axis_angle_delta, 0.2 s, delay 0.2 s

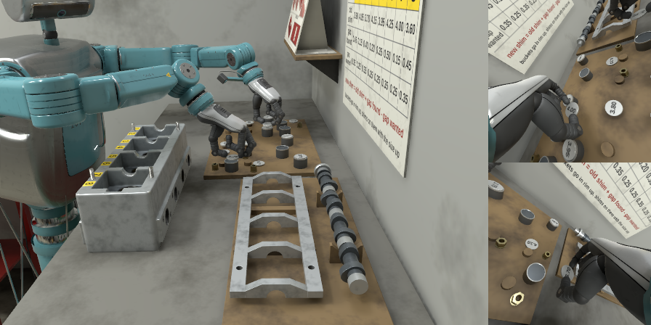R 632 -185 63, 3 -1 -100, 99 -15 3, 15, tips 17 26 107, 17 66 108, 6 45 63. L 693 77 64, 3 -2 -100, -85 53 -4, 14, tips 17 -26 107, 17 -66 108, 6 -44 63. Base. Camera 803 -1099 430, -15 92 -38, 99 14 -4

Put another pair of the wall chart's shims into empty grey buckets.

right position: -2.0 2.7 -0.8; rotation: 0.04 0.04 1.00 5.6; gripper: 0.0; thumb: 0.0 0.4 -0.2; index: 0.1 -0.7 -0.3; middle: 0.0 0.0 0.0
left position: 4.4 7.0 -0.8; rotation: 0.32 0.03 -0.95 0.5; gripper: 0.0; thumb: 0.0 -0.6 -0.2; index: 0.1 0.7 -0.3; middle: 0.0 0.0 0.0
base: 0.0 0.0 0.0
